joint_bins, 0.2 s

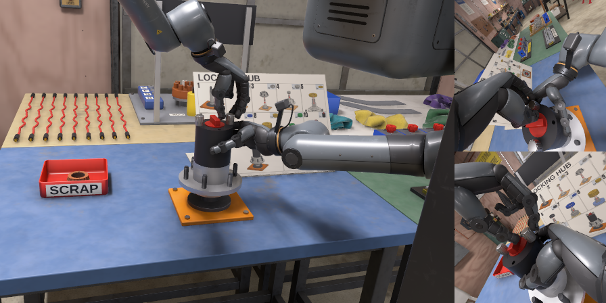R joints -23 -3 -31 95 -20 -2 89, 479 21 169, 43 85 -29, 88 -47 -5, 76, tips 10 1 123, 28 93 125, 6 95 125, -17 96 121. L joints 87 49 -115 96 -41 20 117, 471 -9 235, -1 1 -100, -10 99 1, 23, tips 17 -28 123, 25 -68 124, 6 -68 124, -13 -40 67. Torso joints 907. Base. Camera -294 539 505, 76 -55 -36, -56 -83 8

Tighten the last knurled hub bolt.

128 128 128 128 128 128 128 164 128 128 128 128 128 128 128 127 128 128 128 128 191 95 55 159 160 40 214 71 127 129 128 128 128 128 128 128 128 128 128 128 128 128 128 128
